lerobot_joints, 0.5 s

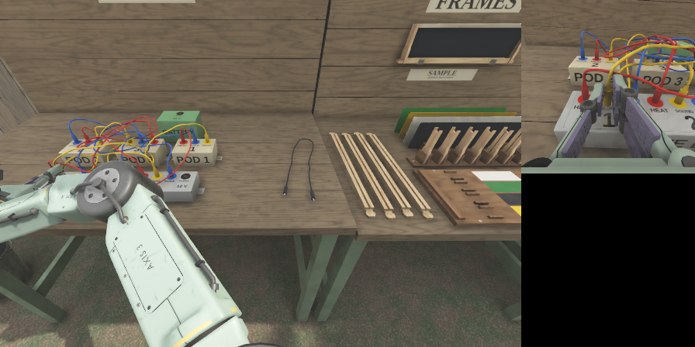R joints -34 100 -112 70 30 -95 -74, 726 576 90, 98 1 -18, 1 -100 4, 11. Torso joints 612. Base. Head 0 40. Camera 241 0 501, 77 0 -64, 0 -100 0
{"j1.pos": -33.7, "j2.pos": 99.9, "j3.pos": -112.3, "j4.pos": 69.7, "j5.pos": 30.1, "j6.pos": -94.9, "j7.pos": -74.1, "grip.pos": 9, "t1.pos": 611.7, "forward.pos": 0.0, "left.pos": 0.0, "turn_left.pos": 0.0, "pan.pos": 0.0, "tilt.pos": 40.1}

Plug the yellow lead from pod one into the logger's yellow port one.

{"j1.pos": -32.9, "j2.pos": 99.4, "j3.pos": -112.3, "j4.pos": 66.9, "j5.pos": 29.3, "j6.pos": -91.8, "j7.pos": -75.4, "grip.pos": 0, "t1.pos": 611.8, "forward.pos": 0.1, "left.pos": 0.0, "turn_left.pos": 0.0, "pan.pos": 0.0, "tilt.pos": 40.1}
